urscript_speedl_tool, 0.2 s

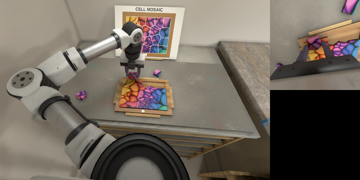R -11 461 448, 0 100 1, 99 0 -14, 47. Base. Head 5 53. Camera 547, 0 80 60, 100 0 0

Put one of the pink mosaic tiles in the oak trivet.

speedl(in_tool([-0.045, 0.215, 0.042, 0.01, -0.01, 0.16]), a=5)
rq_move(159)
set_base([0.000, 0.000, 0.00])
set_head([0.00, 0.00])
